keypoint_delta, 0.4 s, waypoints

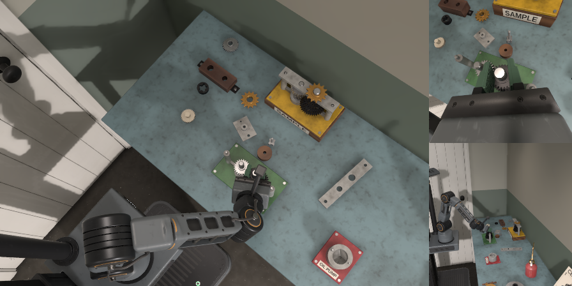R 2 1136 256, 16 57 81, 98 -2 -19, 28. Base. Camera 1251, -9 95 29, 100 10 0

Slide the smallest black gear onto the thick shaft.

R500505501527502493473502503 B500500500
